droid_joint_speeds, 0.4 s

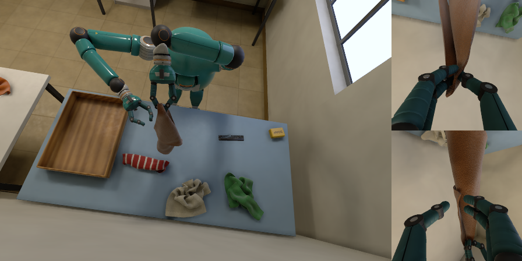R joints 122 102 -102 134 127 10 -116, 519 -140 317, 66 75 -9, -75 66 1, 26, tips 0 -22 145, 12 20 146, -12 21 147. L joints 159 33 -81 69 -99 98 164, 554 -37 534, 78 13 -61, -16 99 0, 0, tips 0 6 146, 12 -5 147, -12 -4 147. Torso joints 411. Base. Camera 864 63 1117, -38 5 -92, -12 99 10

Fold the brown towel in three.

[0.67, -0.31, -0.67, 0.06, 0.96, 0.43, -0.79, 0.80, 0.000, 0.000, 0.000, 0.000, 0.000, 0.000, 0.000, 0.000, 0.000, 0.00, 0.00, 0.00, 0.00, 0.00, 0.00, 0.00, 1.00, 0.000, 0.000, 0.000, 0.000, 0.000, 0.000, 0.000, 0.000, 0.000, 0.001, 0.000, 0.000, 0.000]
